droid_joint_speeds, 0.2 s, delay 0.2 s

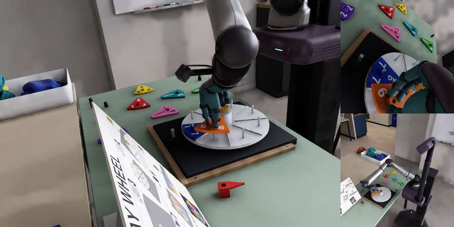R joints -11 68 54 76 116 -100 -12, 484 249 103, 0 0 -100, -9 -100 0, 10, tips 15 32 124, 23 58 125, 6 58 125, -10 43 56, -22 41 51. Torso joints 719. Base. Camera 758 813 448, -25 -86 -45, -93 34 -12

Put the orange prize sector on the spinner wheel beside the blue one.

[-0.03, 0.07, -0.03, -0.09, 0.05, -0.03, 0.06, 1.00, 0.000, 0.000, 0.000, 0.000, 0.000, 0.000, 0.000, 0.000, 0.000, 0.000, 0.000, 0.000, 0.000, 0.000, 0.000, 0.000, 0.000, 0.000, 0.00]
